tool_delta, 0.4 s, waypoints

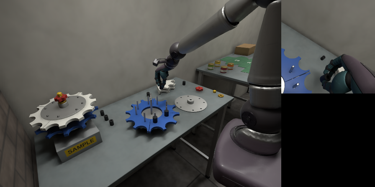R 88 371 762, 0 100 0, -47 0 88, 14, tips 15 33 124, 24 62 125, 5 62 125, -10 43 56, -22 42 51. Base. Camera 1374, -4 48 88, 100 8 0

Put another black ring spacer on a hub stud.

R559460498500500500486t501512496i499494498m500493497r500499501l500500500 B499500500
